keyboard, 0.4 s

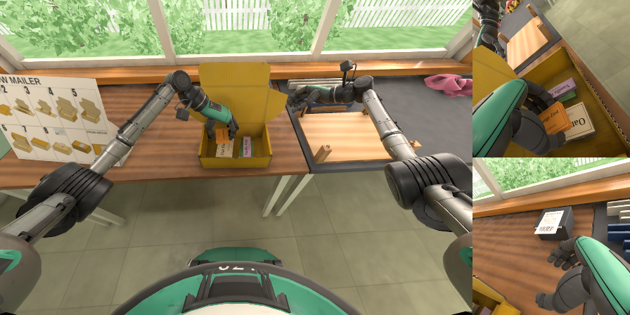R 225 393 537, -80 58 -14, -10 10 99, 52, tips 15 13 125, 21 80 125, 4 81 125, -12 81 121, -27 83 109. L -50 418 390, -1 100 -2, -100 -1 -8, 41, tips 15 -18 124, 22 -74 126, 4 -74 125, -12 -75 121, -28 -70 110. Base. Head 0 48. Camera 1295, 0 82 58, 100 0 0

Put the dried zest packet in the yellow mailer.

L> f43 s2 x15
